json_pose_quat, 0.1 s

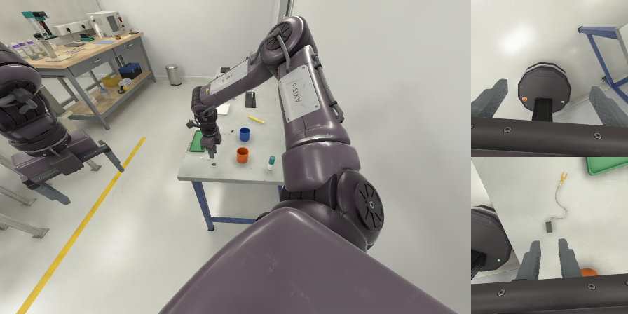R 518 -388 81, 0 0 -100, 44 -90 0, 23. L 513 -7 284, 0 0 -100, 0 -100 0, 110. Camera 109 -64 606, 44 -52 -73, -76 -65 0
{"right": {"position": [0.518, -0.388, 0.081], "rotation": [0.001, 0.975, 0.224, -0.003], "gripper": 0.023}, "left": {"position": [0.513, -0.007, 0.284], "rotation": [0.001, -1.000, 0.000, 0.000], "gripper": 0.110}}

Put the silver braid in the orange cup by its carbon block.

{"right": {"position": [0.520, -0.387, 0.058], "rotation": [-0.002, 0.969, 0.246, 0.001]}, "left": {"position": [0.512, -0.007, 0.284], "rotation": [0.000, -1.000, 0.000, 0.000]}}
